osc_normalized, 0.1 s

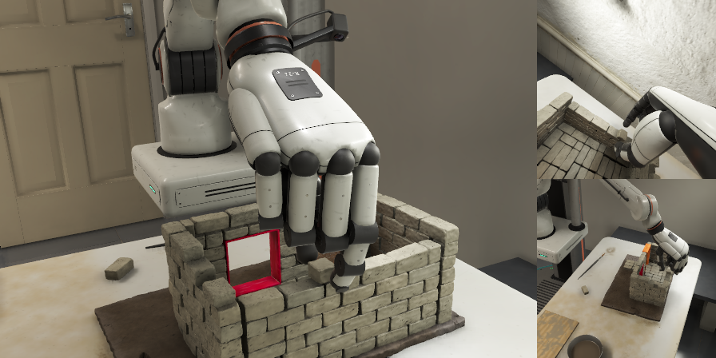R 153 720 125, 1 0 -100, -4 100 0, 23, tips 21 34 176, 22 94 178, 9 64 93, -14 60 84, -31 58 76. Camera 389 1142 362, -38 -87 -31, -91 41 -4

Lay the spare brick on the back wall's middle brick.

[0.009, -0.025, 0.067, -0.001, 0.000, 0.021, 0.62, 0.000, 0.009, 0.000, 0.000, 0.000, 0.000, 0.000, -0.006, 0.019, 0.001, -0.012, 0.014, 0.003, -0.007, 0.013]
